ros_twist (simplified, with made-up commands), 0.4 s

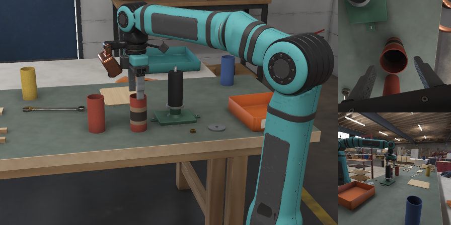R 437 326 1026, 0 0 -100, -94 -33 0, 69. Camera -1025 277 1537, 93 -3 -37, -3 -100 1

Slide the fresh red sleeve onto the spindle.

twist: {linear: {x: -0.006, y: 0.201, z: 0.025}, angular: {x: 0.00, y: 0.00, z: -0.19}}
gripper: {position: 0.069}
